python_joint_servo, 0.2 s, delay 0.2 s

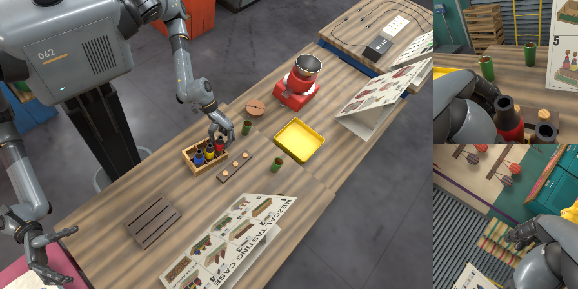R joints -30 12 1 101 -32 33 138, 459 -284 218, 60 79 14, 80 -60 1, 96, tips 17 -13 122, 29 106 123, 6 107 125, -18 107 121. L joints -39 47 -19 127 -16 -40 103, 389 298 105, 32 -36 -88, -76 -65 -1, 30, tips 16 -23 123, 26 -69 125, 6 -69 125, -13 -42 57. Torso joints 817. Camera 748 -98 979, -35 38 -86, 63 78 8
right.servo_j([-0.522, 0.217, 0.018, 1.764, -0.554, 0.579, 2.411])
right.gripper.move(0.096)
right.move_thumb(0.017, -0.013, 0.122)
right.move_index(0.029, 0.106, 0.123)
right.move_middle(0.006, 0.107, 0.125)
right.move_ring(-0.018, 0.107, 0.121)
left.servo_j([-0.672, 0.820, -0.324, 2.221, -0.284, -0.700, 1.798])
left.gripper.move(0.030)
left.move_thumb(0.016, -0.023, 0.123)
left.move_index(0.026, -0.069, 0.125)
left.move_middle(0.006, -0.069, 0.125)
left.move_ring(-0.013, -0.042, 0.057)
torso.move(0.817)

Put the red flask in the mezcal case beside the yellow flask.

right.servo_j([-0.523, 0.216, 0.019, 1.765, -0.553, 0.580, 2.411])
right.move_index(0.029, 0.106, 0.124)
left.servo_j([-0.658, 0.777, -0.341, 2.159, -0.318, -0.662, 1.797])
left.gripper.move(0.015)
left.move_thumb(0.019, -0.048, 0.116)
left.move_index(0.025, -0.057, 0.122)
left.move_middle(0.006, -0.056, 0.120)
